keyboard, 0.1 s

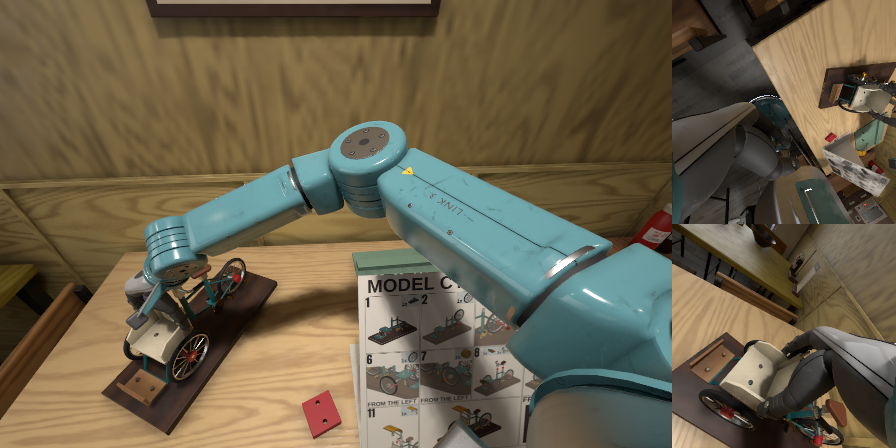R -317 455 299, 0 100 -1, -92 0 39, 80, tips 15 1 125, 24 96 126, 6 96 126. L -496 345 -24, 95 0 31, 0 -100 0, 9, tips 15 -30 124, 15 -64 126, 6 -43 74. Base. Head -36 39. Camera 592, 0 62 78, 100 0 0

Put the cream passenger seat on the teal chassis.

R> x15 L> x1
